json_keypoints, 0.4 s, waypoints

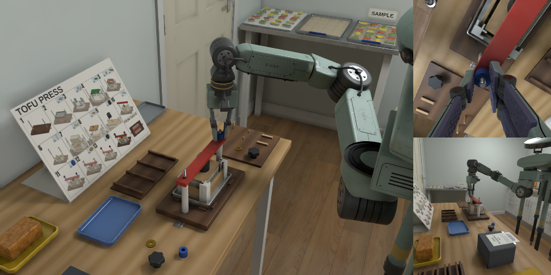R 657 -161 154, 0 0 -100, 86 51 0, 19. Base. Camera 235 795 802, 37 -76 -54, -89 -45 1
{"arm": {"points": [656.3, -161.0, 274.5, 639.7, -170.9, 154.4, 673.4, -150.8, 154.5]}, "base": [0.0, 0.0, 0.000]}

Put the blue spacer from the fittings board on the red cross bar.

{"arm": {"points": [656.4, -161.0, 274.5, 634.1, -174.3, 154.5, 679.2, -147.5, 154.6]}, "base": [0.2, 0.2, 0.000]}
